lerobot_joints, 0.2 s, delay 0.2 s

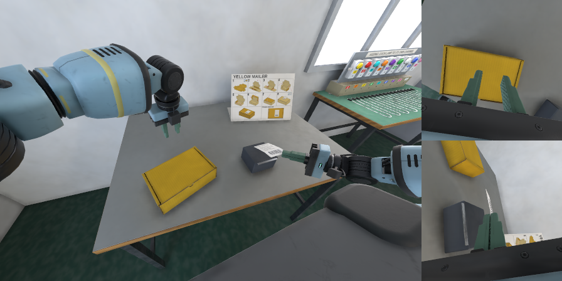R joints 54 105 -77 115 46 40 -55, 403 -430 158, 78 60 -19, 26 -2 97, 0. L joints 131 -7 -109 56 104 -81 75, 594 -49 241, 21 6 -98, 26 -97 -1, 32. Torso joints 437. Base. Head -22 42. Camera 174 -31 555, 69 -28 -67, -38 -93 0
{"right_j1.pos": 53.8, "right_j2.pos": 104.5, "right_j3.pos": -76.8, "right_j4.pos": 114.5, "right_j5.pos": 46.3, "right_j6.pos": 40.1, "right_j7.pos": -55.4, "right_grip.pos": 0, "left_j1.pos": 131.2, "left_j2.pos": -6.7, "left_j3.pos": -108.5, "left_j4.pos": 56.3, "left_j5.pos": 104.3, "left_j6.pos": -80.7, "left_j7.pos": 75.0, "left_grip.pos": 29, "t1.pos": 436.9, "forward.pos": 0.0, "left.pos": 0.0, "turn_left.pos": 0.0, "pan.pos": -22.0, "tilt.pos": 42.1}

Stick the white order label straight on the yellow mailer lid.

{"right_j1.pos": 54.3, "right_j2.pos": 104.2, "right_j3.pos": -74.5, "right_j4.pos": 117.0, "right_j5.pos": 45.7, "right_j6.pos": 36.9, "right_j7.pos": -54.5, "right_grip.pos": 0, "left_j1.pos": 131.2, "left_j2.pos": -6.6, "left_j3.pos": -108.5, "left_j4.pos": 56.3, "left_j5.pos": 104.3, "left_j6.pos": -80.7, "left_j7.pos": 75.0, "left_grip.pos": 29, "t1.pos": 436.9, "forward.pos": 0.0, "left.pos": -0.1, "turn_left.pos": 0.0, "pan.pos": -22.0, "tilt.pos": 42.1}
